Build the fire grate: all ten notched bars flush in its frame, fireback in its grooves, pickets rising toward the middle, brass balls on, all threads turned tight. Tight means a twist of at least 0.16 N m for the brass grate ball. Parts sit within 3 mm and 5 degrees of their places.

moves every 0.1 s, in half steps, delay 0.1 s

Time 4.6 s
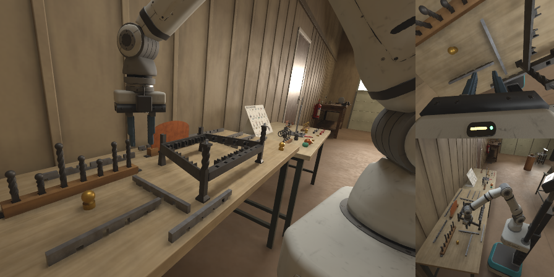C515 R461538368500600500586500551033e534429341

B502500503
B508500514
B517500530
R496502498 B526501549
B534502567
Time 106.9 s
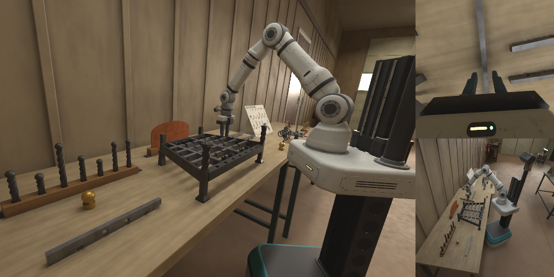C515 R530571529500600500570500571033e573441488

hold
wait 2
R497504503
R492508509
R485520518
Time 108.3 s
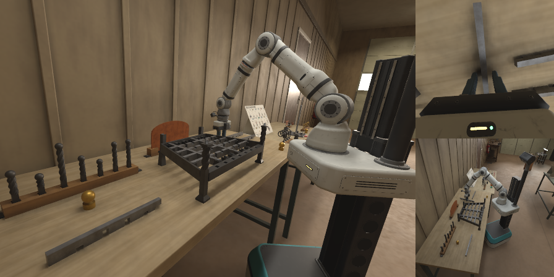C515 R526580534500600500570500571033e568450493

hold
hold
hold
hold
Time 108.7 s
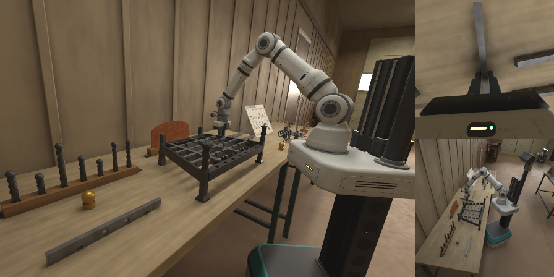C515 R526580534500600500570500571012e568450493

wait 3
R500496500
R499490498500498500500
R499470492500488500500
R498448482500478500500
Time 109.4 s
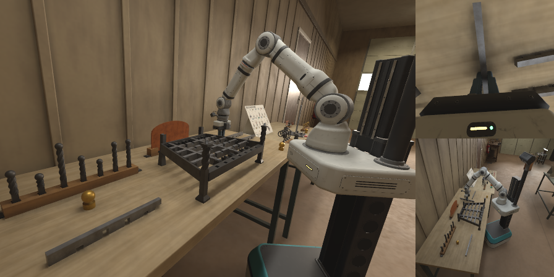C515 R526578533500600500568500574011e569448492

R496432468500462500500
R494428456500448500500
R494430449500438500500
R494432447500436500500
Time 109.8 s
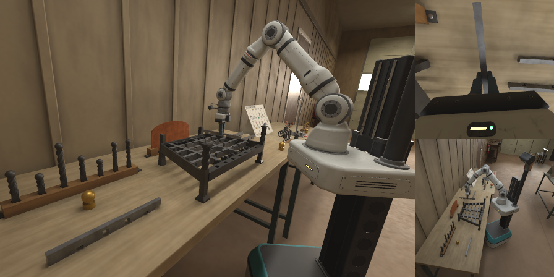C515 R525565525500600500538500593011e573438482

R496432447500436500500
R494432447500436500500
R494434447498436501500
R494438447498436501500
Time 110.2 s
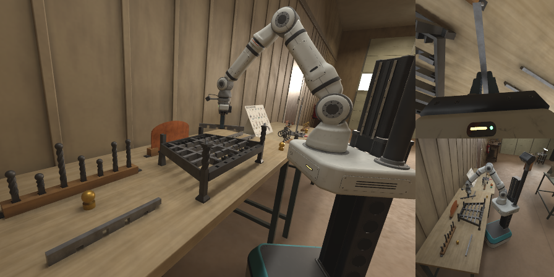C515 R523551513500600500491500600011e579429472

R493450446500436500500
R495462445500436500500
R494478447499436498500
R494490447499436498500
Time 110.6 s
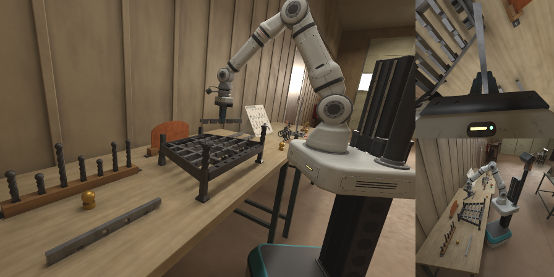C515 R522543502500600500446500584011e583425464

R494496447498436501500
R494496447498436501500
R496496447500436500500
R495498445500436500500
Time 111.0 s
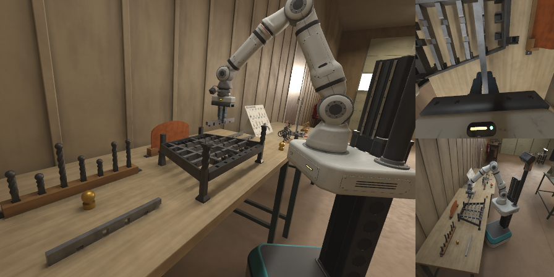C515 R521543490500600500413500550011e583423459

R495496445500436500500
R494496447498436501500
R494496447498436501500
R494498447500436500500
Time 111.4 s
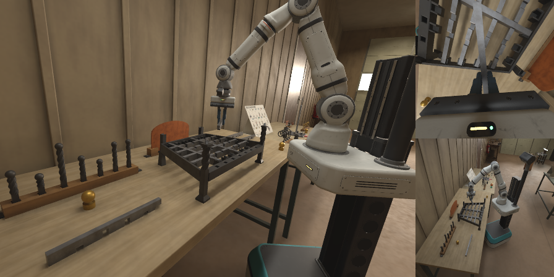C515 R519543479500600500400500504011e584422454

R494496447500436500500
R494496447500436500500
R496498447500436500500
R496500447500436500500
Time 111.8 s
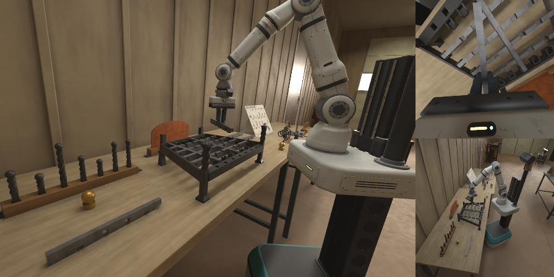C515 R518543468500600501410500457011e584421449

R494512447498438501500
R493526452498442501500
R497540463499456498500
R499542477499472498500
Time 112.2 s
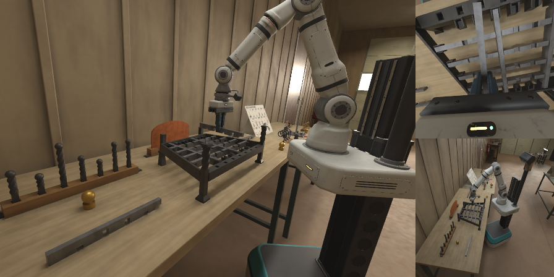C515 R516549458500600500434500425011e580423446

R501530489500486500500
R501514496
hold
hold
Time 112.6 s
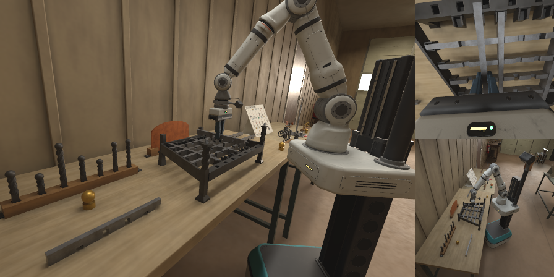C515 R516554456500600500439501421011e576424446

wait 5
R501498502
R499502504499498503500
R499506504
R499508503
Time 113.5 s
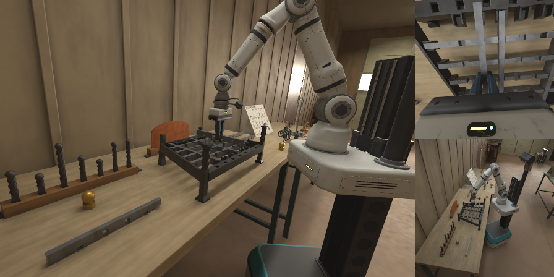C515 R516555457499600500440499420011e576425446

R500508500
R500508500
R502508499
R502508499
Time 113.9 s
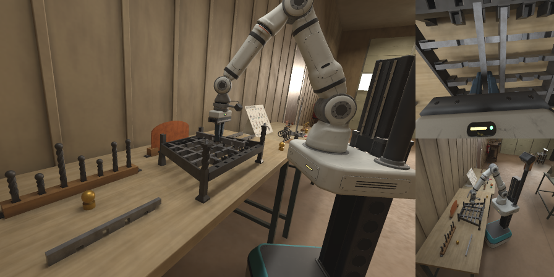C515 R516557457499600500440499420011e574426447

R500508500
R500508500
R500508500
R500508500
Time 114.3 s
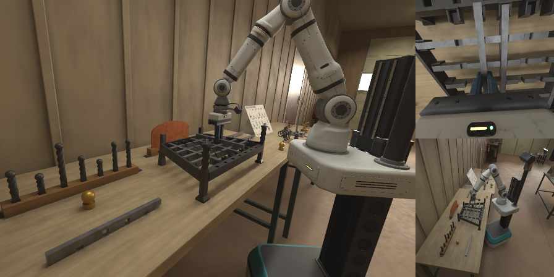C515 R516560457499600500440499420011e572427447

R500506500
R500506500
R500508500
R500510500
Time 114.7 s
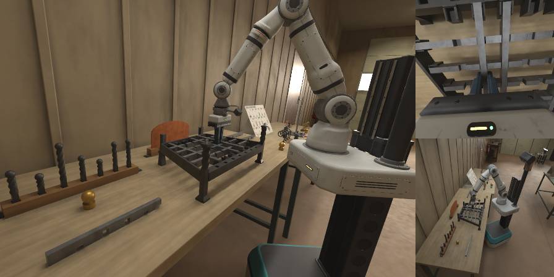C515 R516562457499600500440499420011e571428447

R500508500
hold
hold
R500496500500500500500
hold
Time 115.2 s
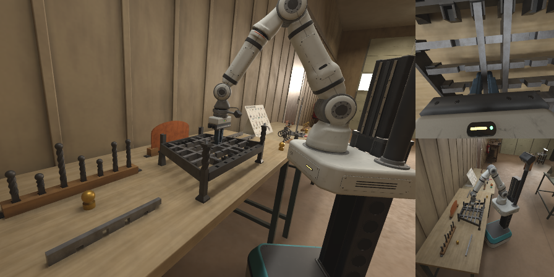C515 R516563457499600500440500420011e570428447

hold
hold
R500500500500500500522
hold
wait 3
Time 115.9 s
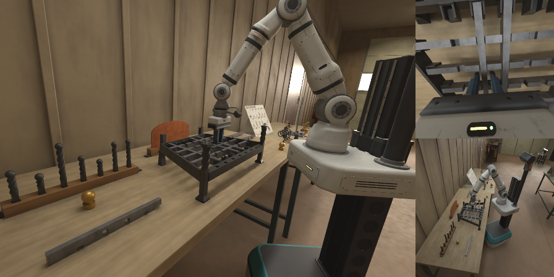C515 R516563457499600500440500420032e570429447

hold
hold
R502496499
R503486501
R502466508500502500500
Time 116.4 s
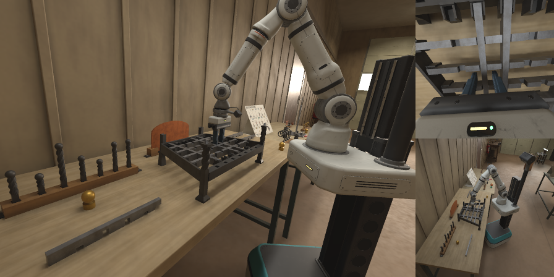C515 R516562457499600500440500420033e571428447

R506450519500506500500
R514448544500516500500
R523458572499526498500
R531476597499536498500
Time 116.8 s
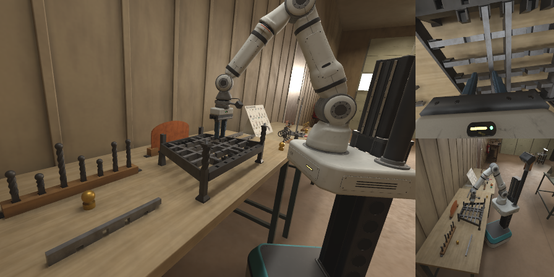C515 R519552466499600500431499427033e579424450

R534492611500542500500
R537500616502544499500
R538504618502544499500
R538508618502544499500
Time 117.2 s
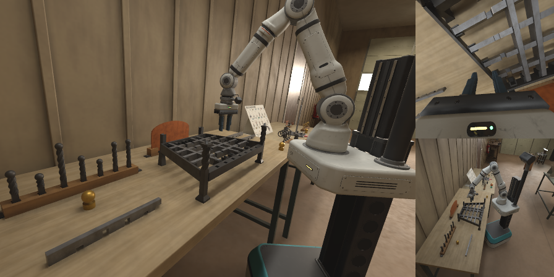C515 R526551490499600500412499452033e583424460

R536512619500544500500
R536516619502544499500
R538520618501544497500
R536520619502542499500
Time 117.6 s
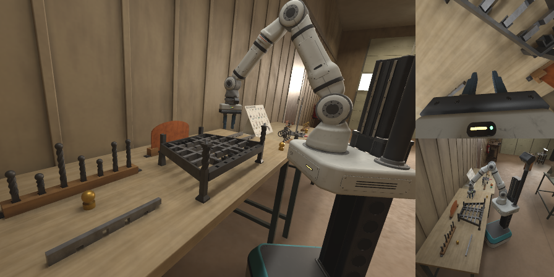C515 R534554515500600500402500482033e583428473

R536520619502542499500
R536520619502544499500
R536520619502544499500
R536520619502544499500
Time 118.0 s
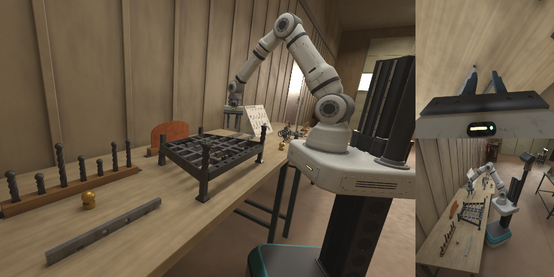C515 R542558540500600500401500514033e584435488

R538520618502544499500
R538520618500542500500
R535522615500542500500
R533526609502540499500
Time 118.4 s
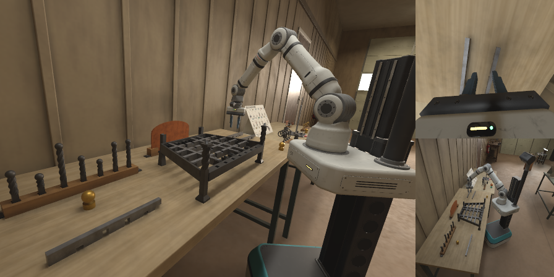C515 R550562565500600499410500544033e587445502

R528532594502534499500
R521540565502524499500
R512540538502514499500
R503526516502506499500
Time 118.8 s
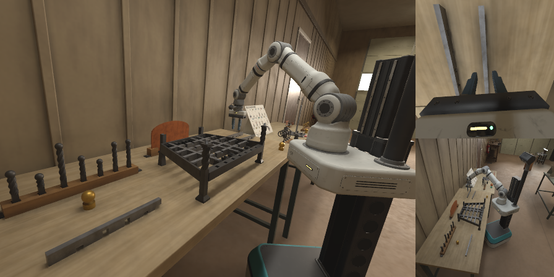C515 R555570579500600500420500560033e588456512

R499512504
hold
R500502500500500500500
hold
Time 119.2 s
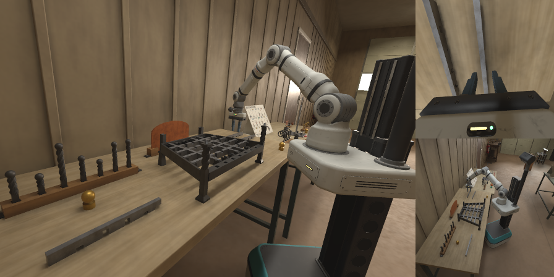C515 R555572580500600500420500561033e588457513

hold
hold
R498502494
R495508491
R488518483
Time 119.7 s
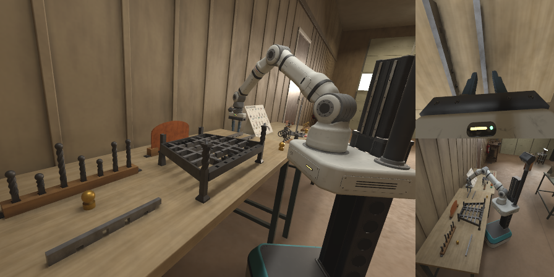C515 R555573579500600500420500561033e587457513

R486528475
R487532479
R494530489
R499520496
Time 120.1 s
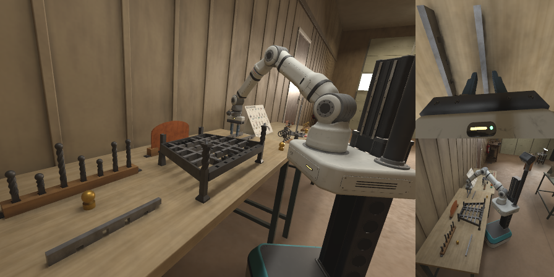C515 R552579575500600500420500561033e585459513

R499510498
hold
R500502500
R500500500500498500466
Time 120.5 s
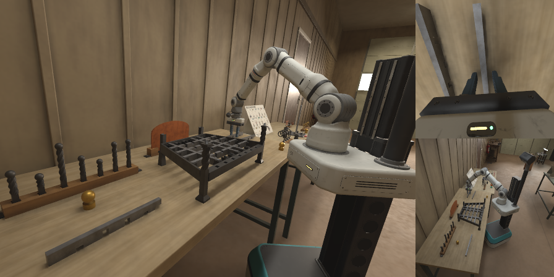C515 R552580575500600500420500561033e585460514

R500500500
hold
hold
hold
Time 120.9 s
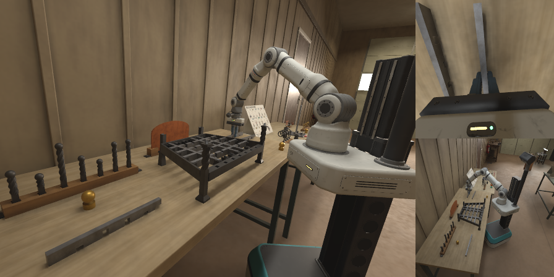C515 R552580575500600500420500560012e585460514

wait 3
R500496500
R499490496
R496474482500494500500
R491458465500486500500
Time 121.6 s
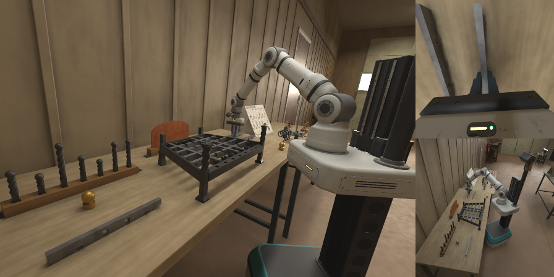C515 R552579574500600500419500559011e585458512

R482446438500474500500
R478446412500464500500
R472448393500458500500
R472452387500454500500
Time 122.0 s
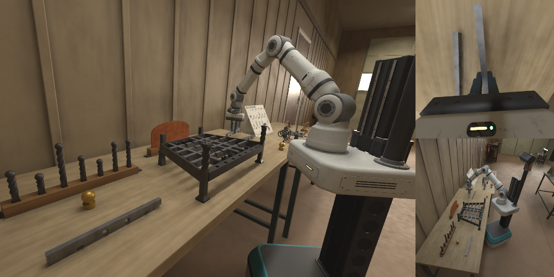C515 R547568557500600500407500538011e584445500

R470454388500454500500
R472454387498454501500
R472454387498454501500
R470454388498454501500
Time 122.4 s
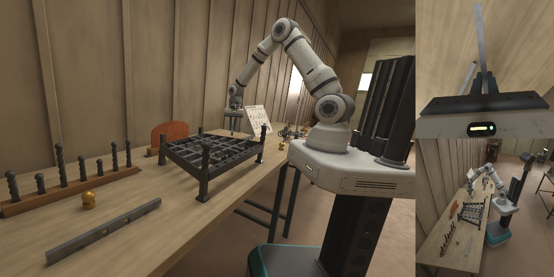C515 R541559533500600500400500504011e584433484

R470456386500454500500
R470458386500454500500
R471462383498452501500
R469464384497452499500
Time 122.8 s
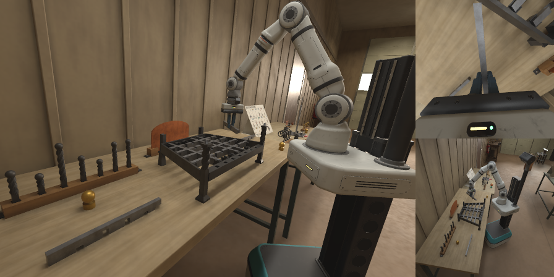C515 R534551509500600501405500470011e585425469

R469468384499452498500
R469470384500452500500
R469474384498452501500
R470478386498454501500
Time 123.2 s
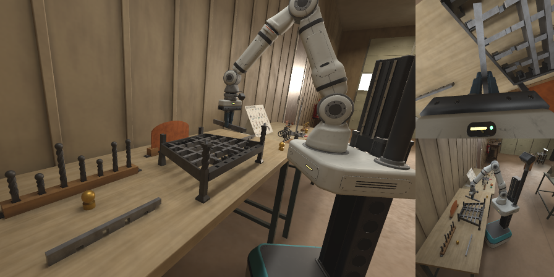C515 R528546484500600501421501439011e587421456

R471498398498460501500
R478518417498466501500
R485536448498478501500
R492542475500490500500
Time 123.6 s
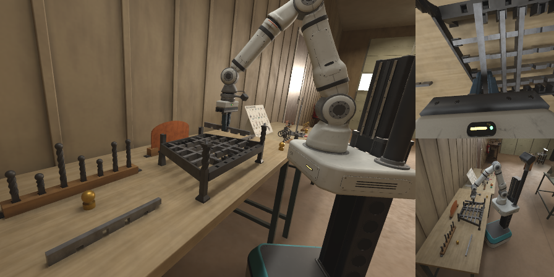C515 R523549467500600500438500421011e584421449

R497530490500496500500
R499514498
R500502500
hold
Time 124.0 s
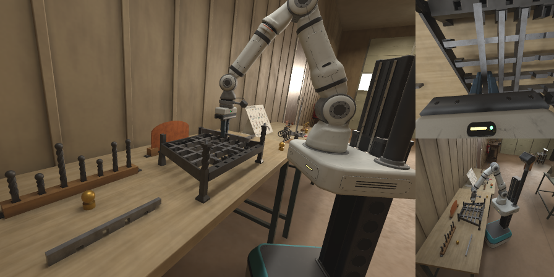C515 R523554465500600500440500420011e580423450

hold
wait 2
R500498500
R500504500
R500508500
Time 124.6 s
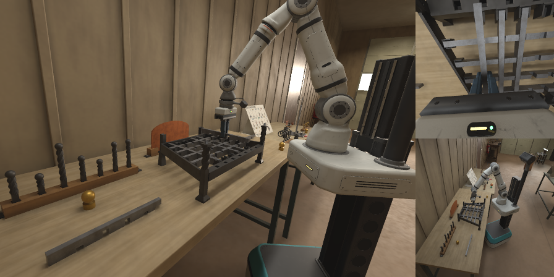C515 R523554465500600500440500420011e579423450

R500508500
R500508500
R502508499
R502508499
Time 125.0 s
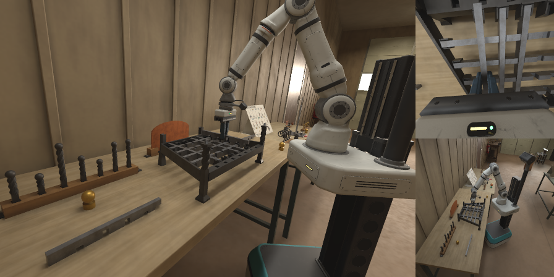C515 R523557465500600500440500420011e578424451

R500506500
R500508500
R501508502
R501508502
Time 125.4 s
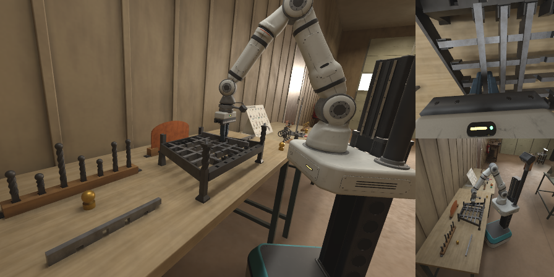C515 R522559465500600500439500421011e576425451

R500508500
R500508500
R500508500
R500508500
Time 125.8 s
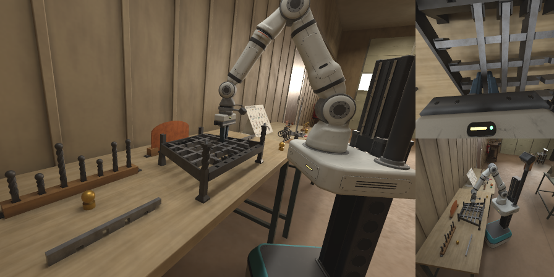C515 R523561466500600500440500420011e574427452

R500508500
R500506500
hold
hold
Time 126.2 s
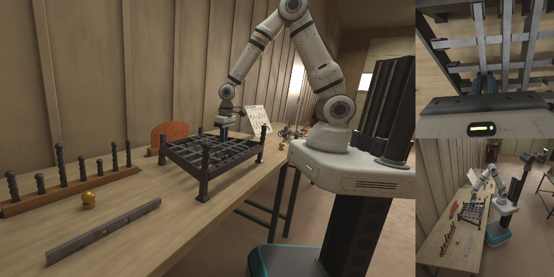C515 R523563466500600500440500420011e573427452

R500498500
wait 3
R500500500500500500522
hold
hold
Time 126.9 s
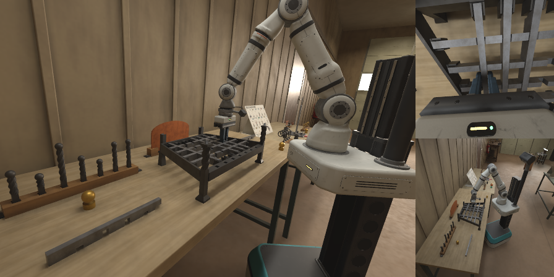C515 R522563466500600500439500420022e573427452

hold
hold
hold
R500498500
R500496500
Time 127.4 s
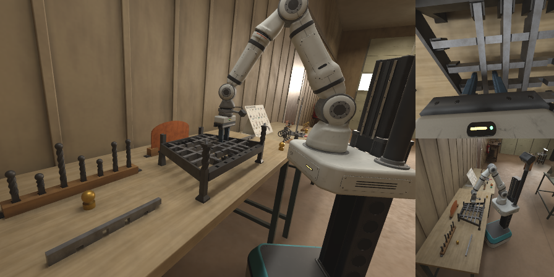C515 R522563466500600500439500420033e573427452

R501484502
R504458507500504500500
R511440522500510500500
R527446550500524500500
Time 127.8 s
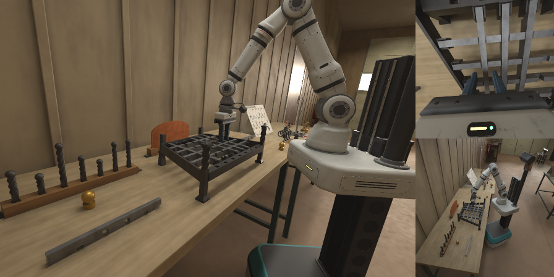C515 R523555468500600500437500422033e579424451

R540468580500536500500
R551486599500546500500
R556500608500552500500
R559508611500554500500
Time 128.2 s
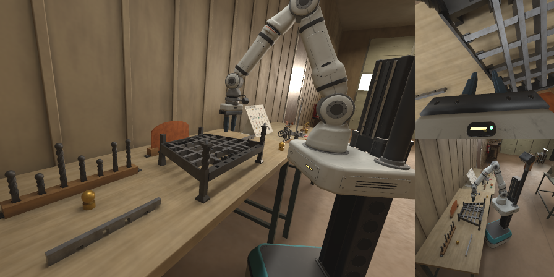C515 R533551487499600500416499446033e587421458

R558516614500554500500
R558520614501552497500
R557522612501552497500
R557522612502552499500
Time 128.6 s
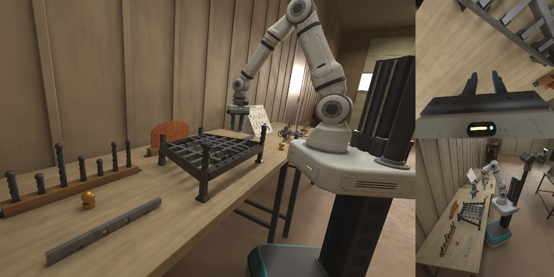C515 R546555511500600499402500481033e589424471

R557522612502554499500
R558522614502554499500
R558522614501552497500
R558522614501552497500
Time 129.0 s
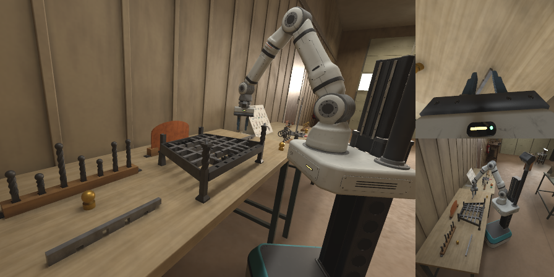C515 R558559535500600500402500520033e592429485

R555524613502552499500
R554526611502552499500
R551530601502548499500
R540540580502538499500
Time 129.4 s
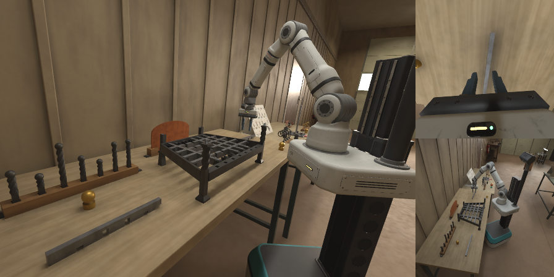C515 R569564557500600500416500554033e596438499

R525546553500524500500
R512536525500512500500
R504520507
R500506500
